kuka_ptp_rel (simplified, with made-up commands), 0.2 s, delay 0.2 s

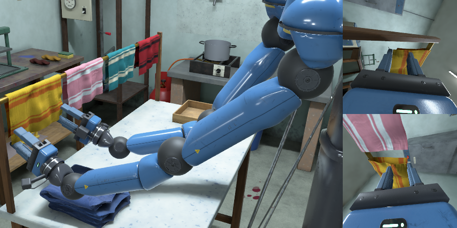R joints -17 27 55 32 40 -126, 764 -81 245, 90 -8 44, 43 -3 -90, 40. L joints -4 41 29 -18 48 -71, 821 109 239, 85 -29 44, -41 14 90, 41. Torso joints 670. Base. Camera 267 1033 759, 11 -91 -39, -99 -14 5

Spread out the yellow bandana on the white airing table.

R: PTP_REL {A1 0.07, A2 0.52, A3 -0.88, A4 -0.28, A5 0.24, A6 0.36}
R: GRIP(25.9)
L: PTP_REL {A1 0.03, A2 0.27, A3 0.29, A4 -0.76, A5 -1.51, A6 0.52}
L: GRIP(25.9)
